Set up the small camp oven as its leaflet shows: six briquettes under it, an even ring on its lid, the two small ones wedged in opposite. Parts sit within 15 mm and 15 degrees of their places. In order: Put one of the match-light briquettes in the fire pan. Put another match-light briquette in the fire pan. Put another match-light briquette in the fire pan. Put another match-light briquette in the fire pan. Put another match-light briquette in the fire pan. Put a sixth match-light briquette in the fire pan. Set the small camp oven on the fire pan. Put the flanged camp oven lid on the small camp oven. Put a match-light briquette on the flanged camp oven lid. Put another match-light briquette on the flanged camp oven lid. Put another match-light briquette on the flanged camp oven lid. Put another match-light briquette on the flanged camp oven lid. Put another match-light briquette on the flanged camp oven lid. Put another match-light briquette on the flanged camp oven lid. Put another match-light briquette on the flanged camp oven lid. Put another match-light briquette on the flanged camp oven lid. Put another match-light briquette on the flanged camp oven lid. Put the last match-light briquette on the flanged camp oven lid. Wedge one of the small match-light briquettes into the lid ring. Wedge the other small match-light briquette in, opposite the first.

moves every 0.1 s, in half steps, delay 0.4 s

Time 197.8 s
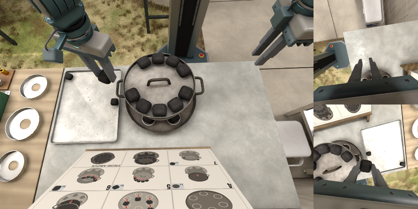C570 R456605313499600499407499537043e398547376 L577603325500600500502500400027e657551347

R513558511
R504536504
R503518504
hold
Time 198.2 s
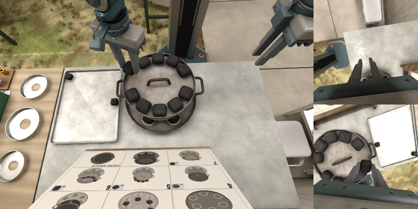C570 R472612323499600500409499542043e402547371 L577603325500600500502500400027e657551347

hold
hold
R501502503500500500507
hold
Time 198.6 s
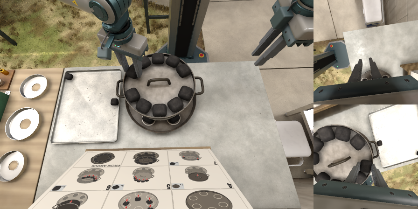C570 R473618323500600500409500542043e402550370 L577603325500600500502500400027e657551347

hold
R501502503
R501500503
R501484503
R499462502500502500500
